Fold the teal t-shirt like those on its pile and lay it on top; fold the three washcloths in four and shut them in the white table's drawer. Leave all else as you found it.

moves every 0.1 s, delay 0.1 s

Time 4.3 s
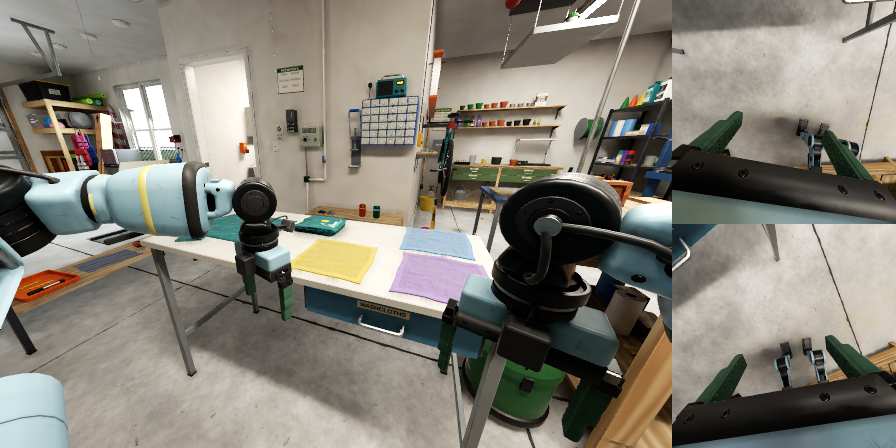C519 R549568293500600500579500439110e592524230 L465577341500600500579499439110e395518310 E538519

hold
E510504
E535515
E568530
E596542
E610548
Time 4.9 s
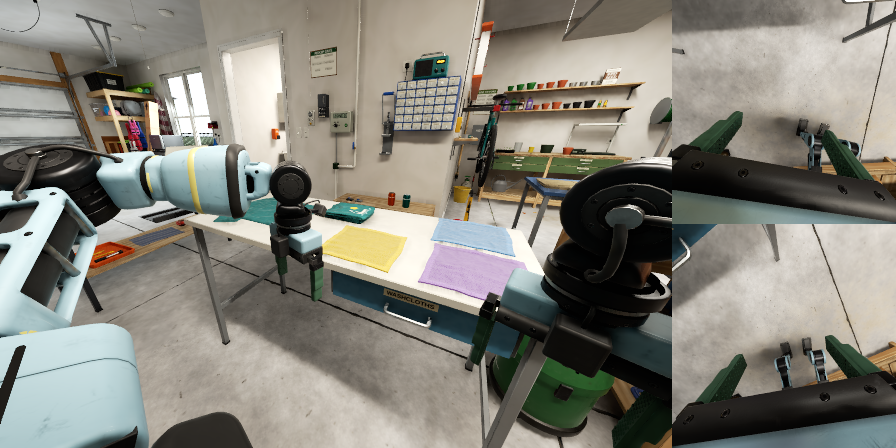C523 R560566284500600500567500426110e592522214 L487575346500600499567499426110e412516327 E548523

E604545
E580534
hold
hold
hold
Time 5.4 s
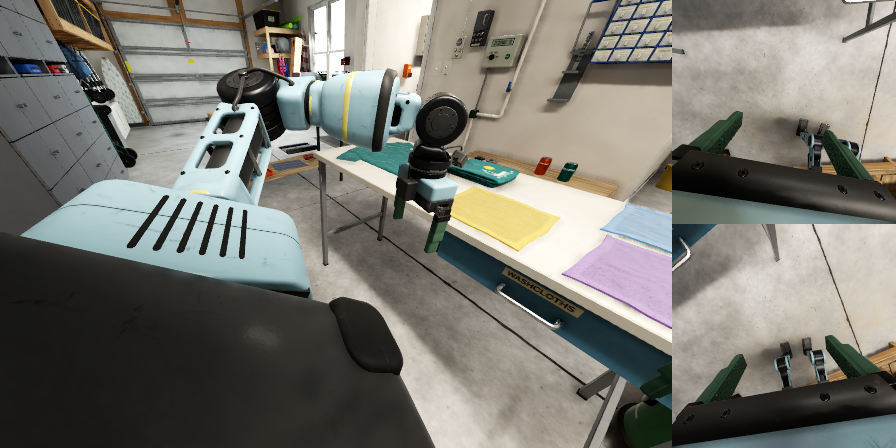C534 R581561254500600500528500404110e579517177 L542569341500600499528499404110e466511357 E574535

hold
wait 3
R500499500 L500499500
R500494500e501501501 L500494500e499492498
R499487500e501499502 L500488500e498482497
R499482500e500493502 L500481500e498475496
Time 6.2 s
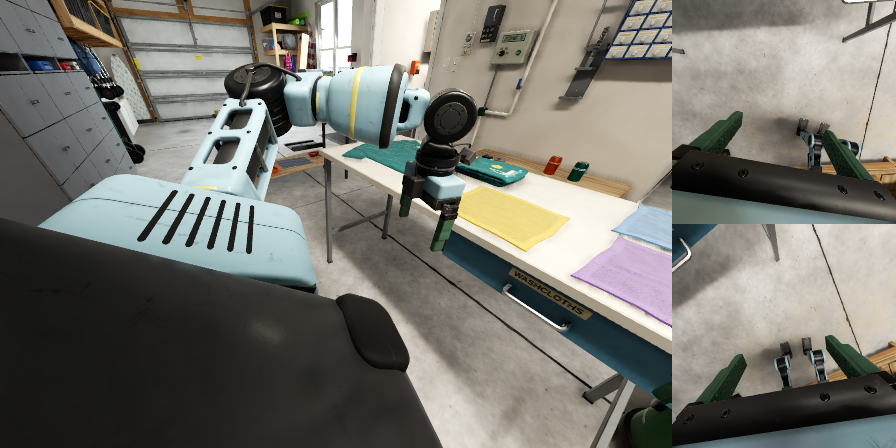C535 R581560253500600500527500404110e579517176 L543569341500600499527499404110e468510357 E575535

R500477500500500499500e498489502 L499477500500500500500e498473496
R500473500e498486502 L500473500e498472495
R500476500e497485502 L500476500e499474496
R500480500e497485501 L500480499e499476497
R500481500e498484501 L500481500e499477497
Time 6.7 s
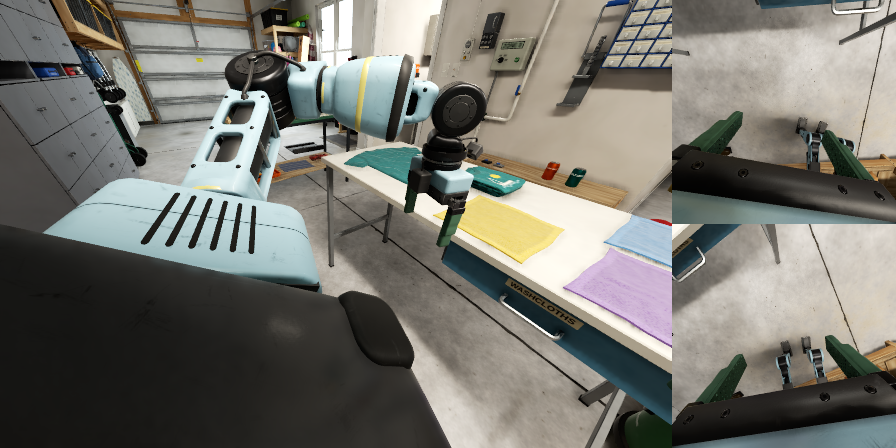C535 R584558253501600501527500404110e581522178 L546567342501600499527499404110e470507356 E575535

R500479500e497483501 L500480500e499477497
R500480500e497484501 L500480500e499478497
R500482500e498485501 L500481500500500499500e499479498
R500481500e497483501 L500480500e499477498
R500478500e497481501 L500478500e500475497
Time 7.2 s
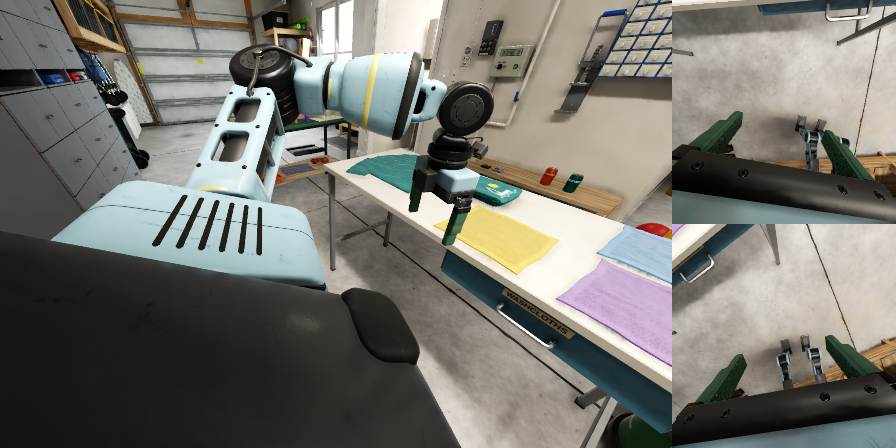C535 R587558254501600500527500404110e582524180 L549567342501600499527499404110e472506355 E575535

R500478500e497481501 L500478500e501475497
R500479500e496482501 L500479500e501475497
R501482501e496482501 L500482500e502475497
R501489500e497486500 L500489500500500501500e503478498
R500496500500500501500e499495500 Le503487498
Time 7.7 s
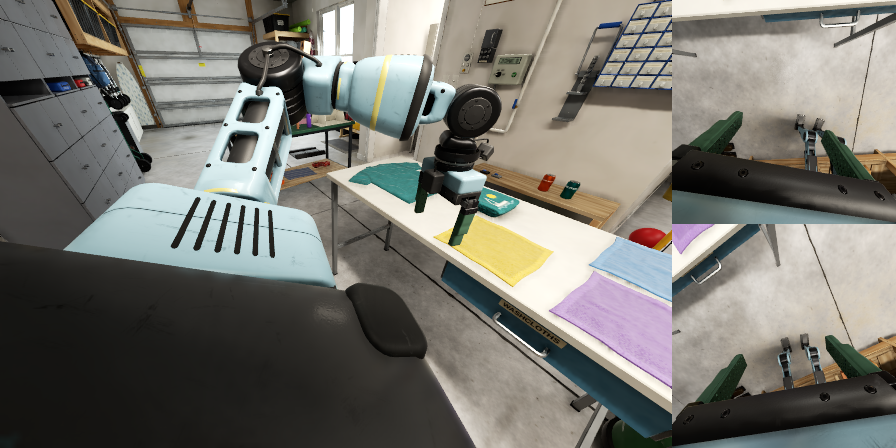C535 R591560255501600501527500404110e584527181 L553568344501600499527499404110e476505354 E575535

R500501500e500501500
Re501504501
Re500499501 Le500502500
R500499500
L501497500
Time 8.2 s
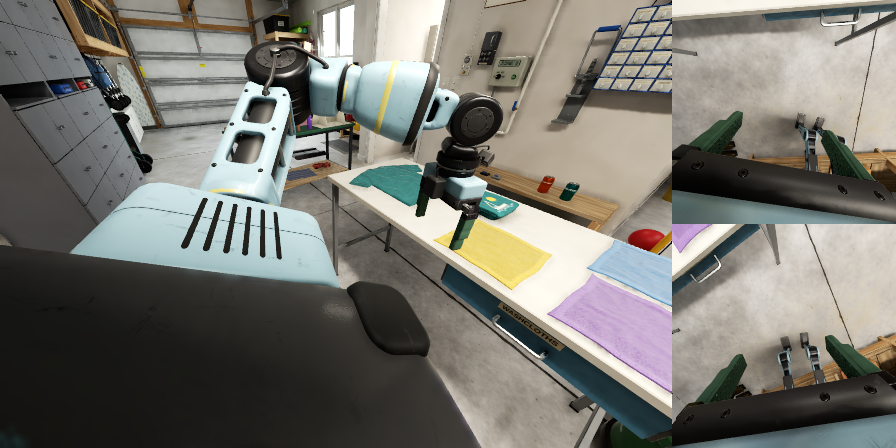C535 R592562255500600500527500404110e585529182 L554571344500600499527499404110e478505354 E575535

hold
B500502500
B501504501
B501505501
B501506501
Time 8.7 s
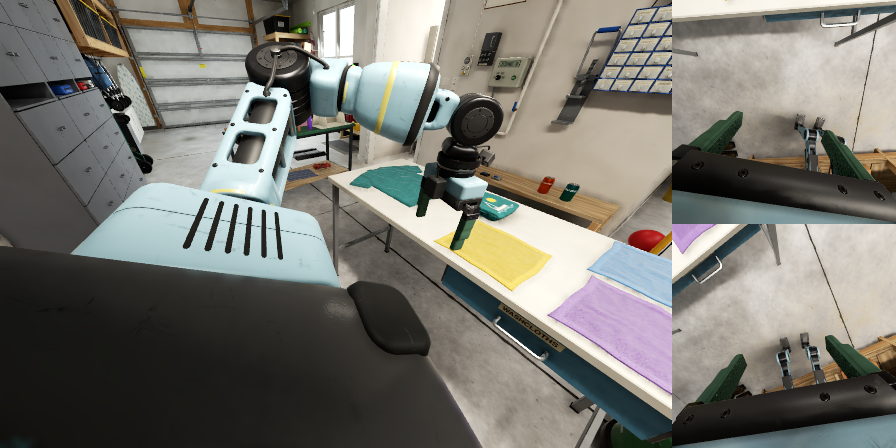C535 R592562256500600501527501404110e585529182 L554571344500600500527499404110e478505355 E575535

B501508501
B502510502
B502512502
B502513502
B502514503
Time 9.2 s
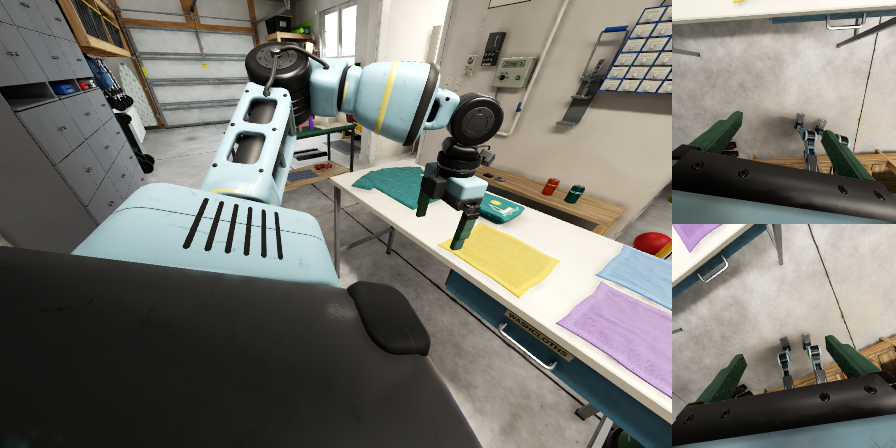C535 R592562256500600501527500404110e585529182 L554571344500600499527499404110e478505354 E575535

B503516503
B503518503
B503519503
B504520504
B504522504
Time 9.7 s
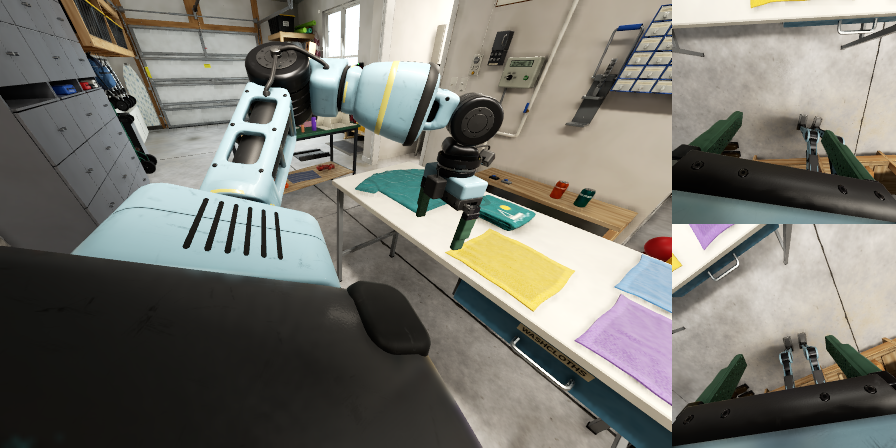C535 R592562256500600500527500404110e585529182 L554571344500600499527499404110e478505354 E575535

B504524504
B504525504
B504526504
B504527505
B505528505
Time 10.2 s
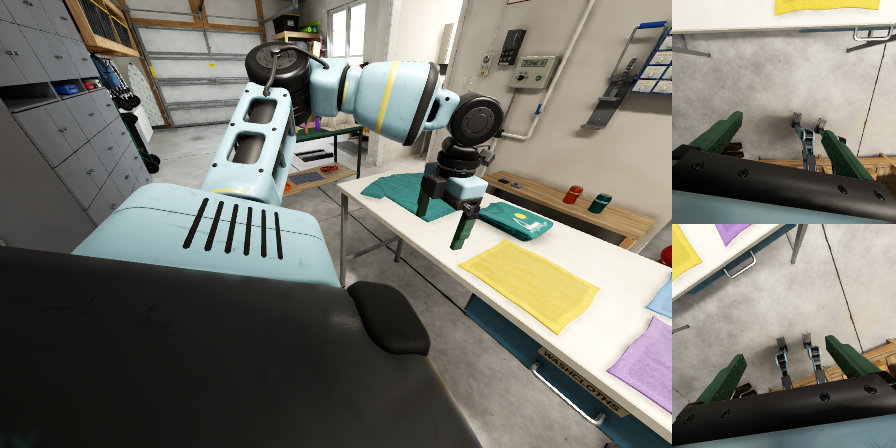C535 R592562256500600500527500404110e585529182 L554571344500600499527499404110e478505354 E575535

B505529505
B505531505
B505532506
B505533506
B506533506
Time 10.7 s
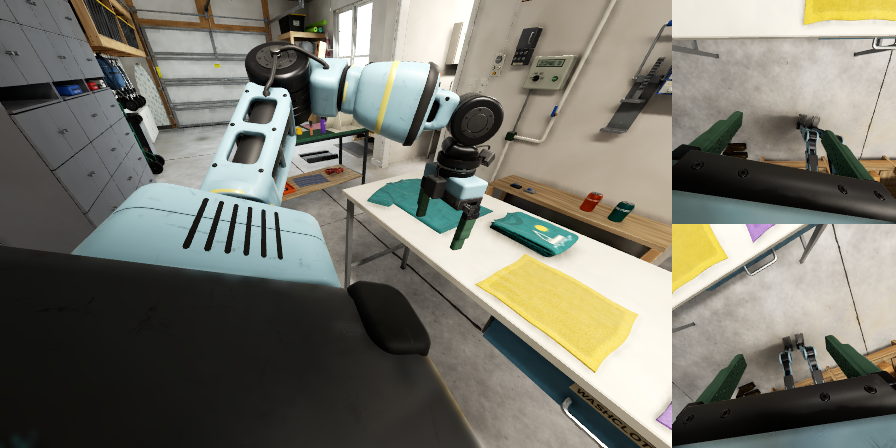C535 R592562256500600501527500404110e585529184 L554571344500600499527499404110e477505356 E575535

B506534506
B506535506
B506536506
B506537506
B506538507
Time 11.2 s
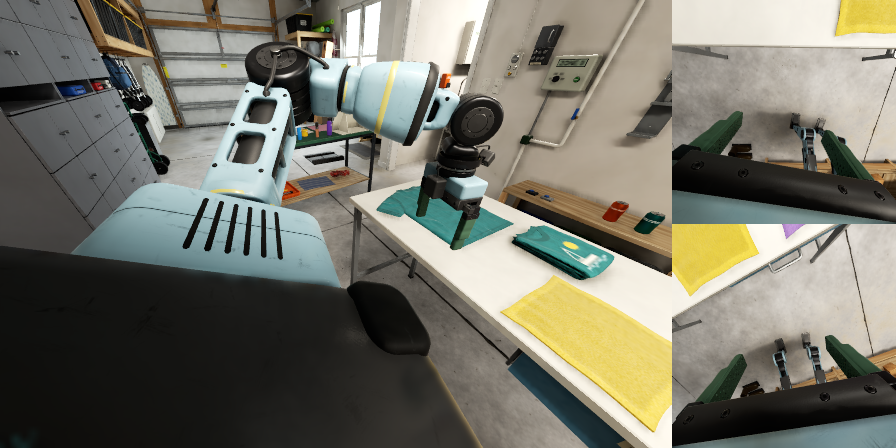C535 R592562256500600501527500404110e585529182 L554571344500600499527499404110e478505354 E575535

B506538507
B506539507
B507539507
B507540507
B507540507
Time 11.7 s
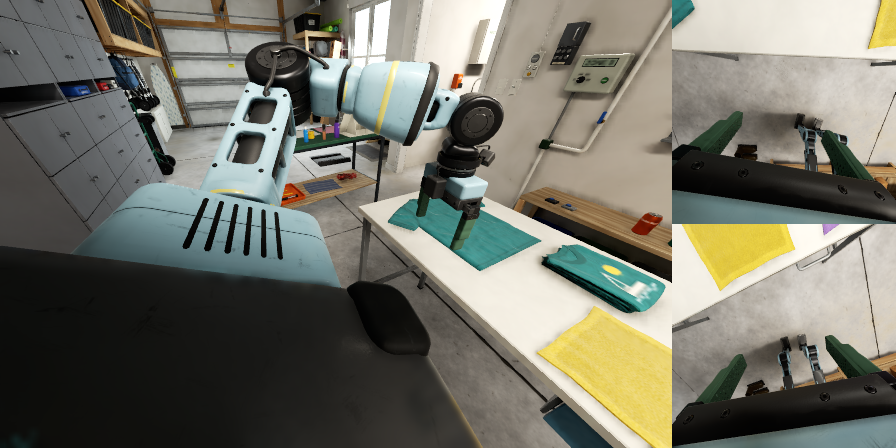C535 R592562256500600501527500404110e585529182 L554571344501600499527499404110e478505354 E575535

B506540507
B506540507
B507541507
B507541507
B507541507
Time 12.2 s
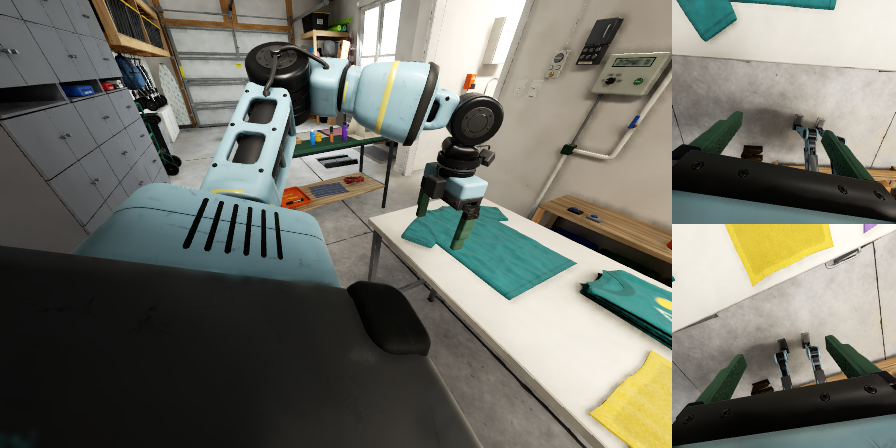C535 R592562256500600501527500404110e585529182 L554571344501600499527499404110e478505355 E575535

B507540507
B507540507
B506540507
B506540507
B507540507
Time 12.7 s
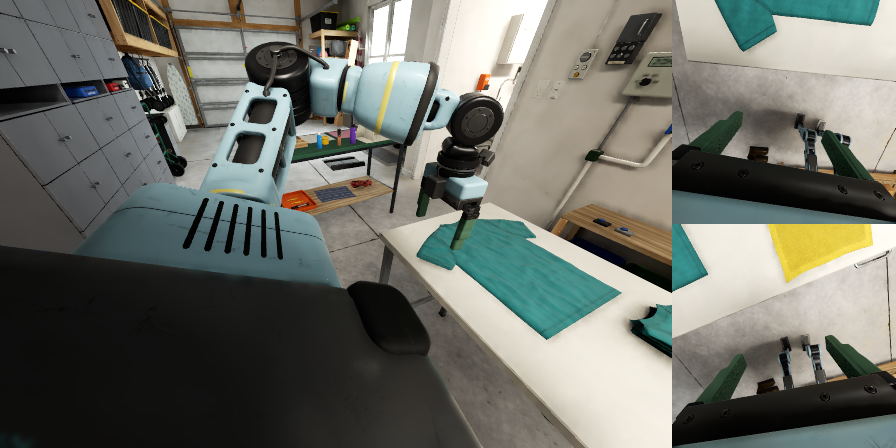C535 R592562256500600501527500404110e585529184 L554571344500600499527499404110e477505357 E575535

B507540507
B506539506
B506538506
B506537507
B506537507
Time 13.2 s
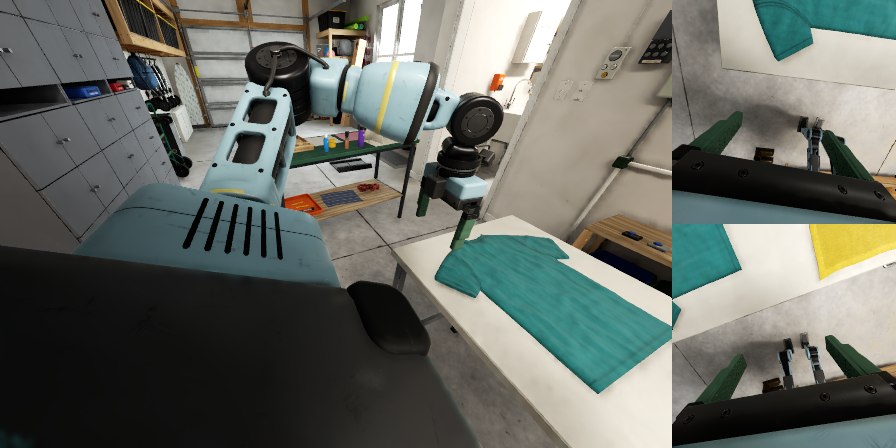C535 R592562256500600500527500404110e585529182 L554571344500600499527499404110e478505354 E575535

B506537506
B506536506
B506535506
B506534506
B505533506
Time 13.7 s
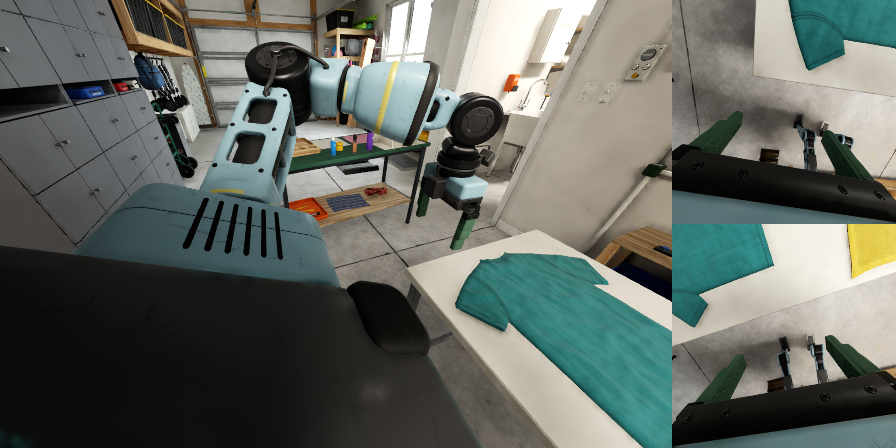C535 R592562256500600500527500404110e585529182 L554571344500600499527499404110e478505354 E575535

B505532506
B505531505
B505530505
B505528505
B505527505
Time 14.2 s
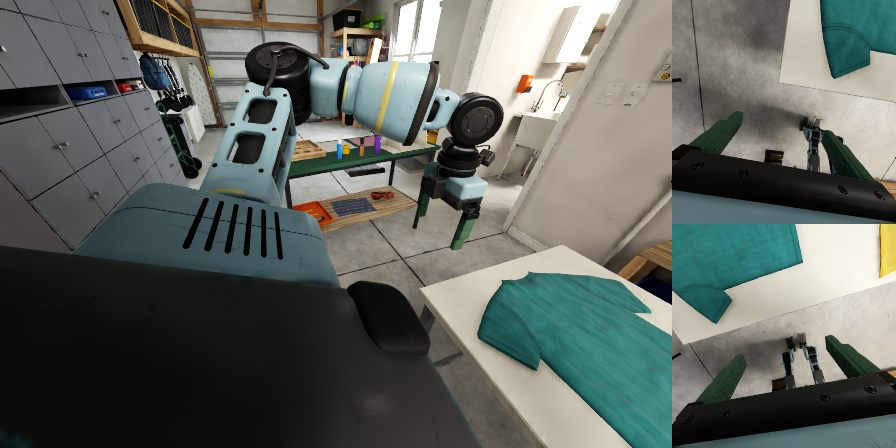C535 R592562256500600500527500404110e585529182 L554571344500600499527499404110e478505354 E575535

B504526505
B504525504
B504524504
B504523504
B504521504
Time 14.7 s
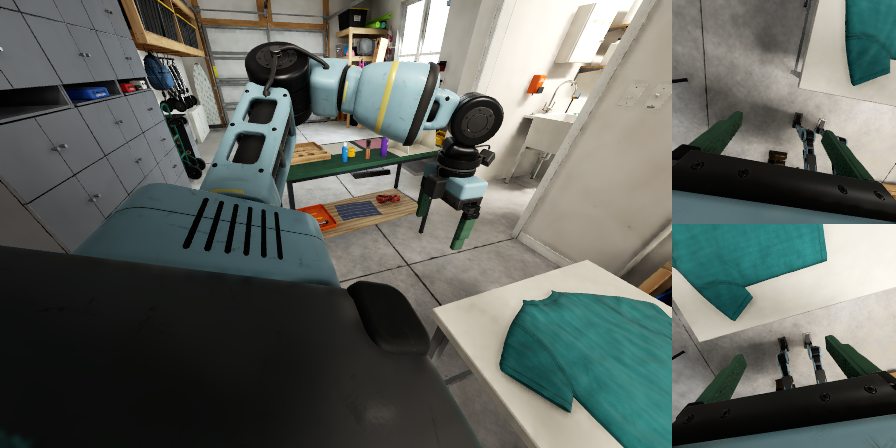C535 R592562256500600500527500404110e585529182 L554571344501600499527499404110e478505354 E575535

B503519503
B503518503
B503516503
B502515503
B502514502
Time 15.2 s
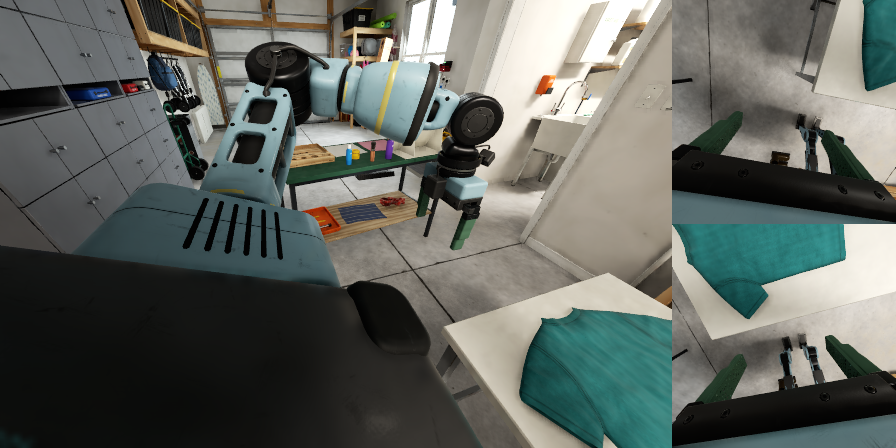C535 R592562256500600500527500404110e585529182 L554571344501600499527499404110e478505354 E575535

B502512502
B502510502
B502508502
B501507501
B501506501
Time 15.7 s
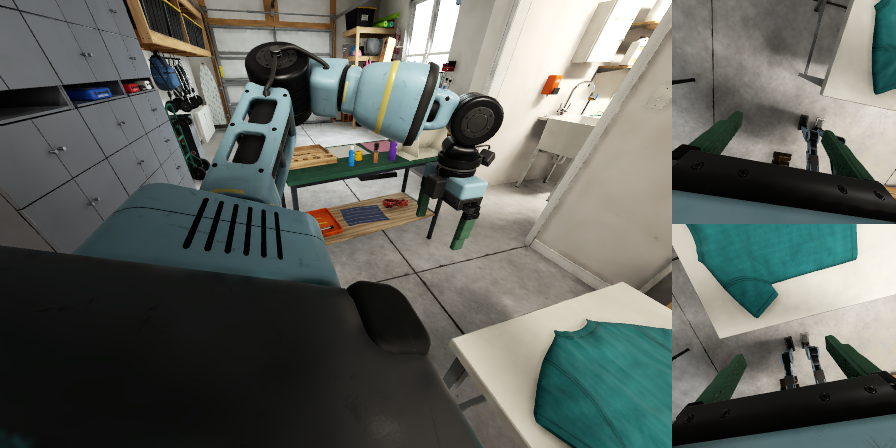C535 R592562256500600500527500404110e585529182 L554571344500600499527499404110e478505354 E575535

B501504500
hold
hold
hold
hold
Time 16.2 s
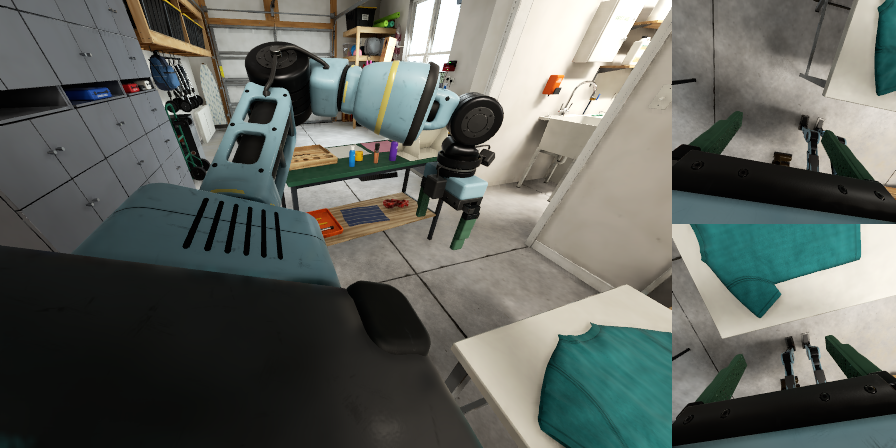C535 R592562256500600500527500404110e585529182 L554571344500600499527499404110e478505354 E575535

hold
hold
hold
hold
E489498
E465491
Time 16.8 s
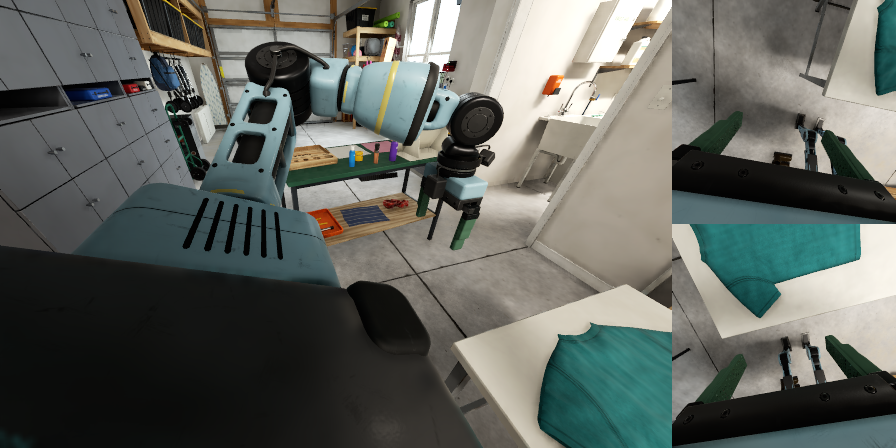C535 R592562256500600501527500404110e585529182 L554571344500600499527499404110e478505354 E575535

E434483
E402474
E375467
E357462
E349460
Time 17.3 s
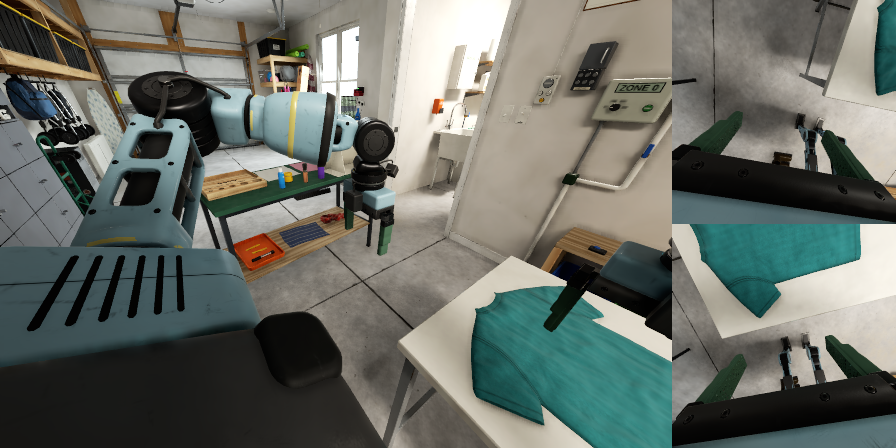C529 R574565286500600501560500420110e595532215 L507573354501600500560499420110e432507336 E553529

E352460
E365464
E388470
E419478
E453487
